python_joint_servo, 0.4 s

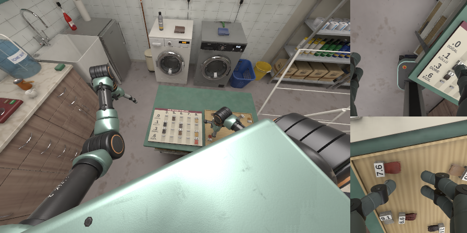R joints -25 35 109 25 -81 49, 299 -403 74, 2 -10 -99, 80 -60 8, 34, tips 0 -27 146, 12 25 147, -12 25 147. L joints 44 -17 60 -12 -105 99, 614 91 252, 0 0 -100, 0 -100 0, 126, tips 0 75 145, 12 -74 147, -12 -74 147. Torso joints 945. Base. Head -24 60. Camera 114 -29 830, 45 -20 -87, -41 -91 0
right.servo_j([-0.433, 0.604, 1.900, 0.441, -1.411, 0.847])
right.gripper.move(0.034)
right.move_thumb(0.000, -0.027, 0.146)
right.move_index(0.012, 0.025, 0.147)
right.move_middle(-0.012, 0.025, 0.147)
left.servo_j([0.767, -0.293, 1.049, -0.216, -1.832, 1.722])
left.gripper.move(0.126)
left.move_thumb(0.000, 0.075, 0.145)
left.move_index(0.012, -0.074, 0.147)
left.move_middle(-0.012, -0.074, 0.147)
torso.move(0.945)
base.move(0.000, 0.000, 0.000)
head.move(-0.419, 1.048)

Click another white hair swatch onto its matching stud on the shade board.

right.servo_j([-0.785, 0.923, 1.946, 0.456, -0.994, 0.418])
left.servo_j([0.768, -0.292, 1.046, -0.215, -1.830, 1.722])
